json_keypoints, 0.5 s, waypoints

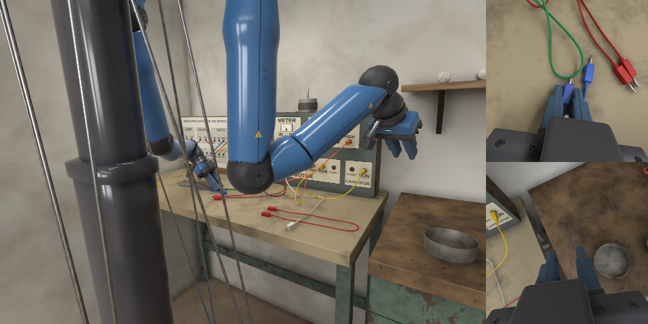R 414 -417 231, 64 -20 -74, -29 -96 0, 27. L 464 277 18, 6 -66 -75, -100 -8 0, 15. Base. Camera -365 -493 373, 78 59 -22, 60 -80 -5
{"right": {"points": [336.5, -393.3, 320.0, 420.6, -394.7, 231.4, 406.9, -439.4, 231.4]}, "left": {"points": [457.0, 356.6, 108.1, 446.3, 275.7, 18.4, 481.1, 278.5, 18.4]}, "base": [0.0, 0.0, 0.000]}

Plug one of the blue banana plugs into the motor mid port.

{"right": {"points": [336.9, -393.4, 320.0, 421.1, -394.9, 231.3, 407.3, -439.5, 231.3]}, "left": {"points": [456.9, 354.7, 116.7, 454.0, 274.3, 27.0, 473.9, 276.0, 27.0]}, "base": [-0.1, 0.0, 0.000]}
